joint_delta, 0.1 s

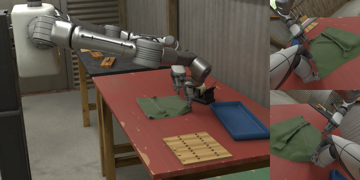R joints 69 39 -78 69 114 -50 -57, 714 -117 34, 0 0 -100, 7 100 0, 0, tips 18 44 133, 19 58 134, 7 49 68, -11 47 60. L joints 64 29 -58 58 101 -68 -65, 731 100 43, 0 0 -100, 7 100 0, 24, tips 14 -23 134, 17 -79 136, 6 -47 81, -11 -44 71. Torso joints 751. Base. Camera 49 -1749 680, 23 92 -31, 97 -25 -4

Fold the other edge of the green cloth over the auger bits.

Rt503528487i504474486m500500500r500499500 L499498500497499501498498t500499500i499502500m500500500r500500500 B500500500
